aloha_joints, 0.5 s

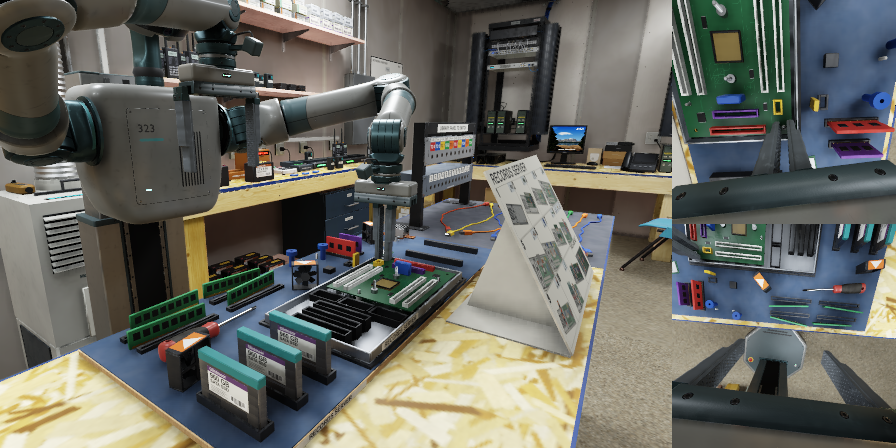R joints 109 19 -72 127 -61 97 -67, 361 -29 255, 0 0 -100, 0 -100 0, 128. L joints 111 46 -120 116 97 -71 165, 539 254 41, 0 0 -100, -99 -16 0, 11. Torso joints 635. Camera 993 -475 325, -61 75 -24, 78 63 0
[1.935, 0.807, -2.089, 2.033, 1.686, -1.241, 2.877, 0.09, 1.907, 0.324, -1.258, 2.211, -1.062, 1.699, -1.171, 1.00, 0.635]

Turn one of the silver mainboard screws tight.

[1.929, 0.812, -2.081, 2.035, 1.678, -1.242, 2.751, 0.00, 1.907, 0.324, -1.259, 2.211, -1.063, 1.699, -1.171, 1.00, 0.635]
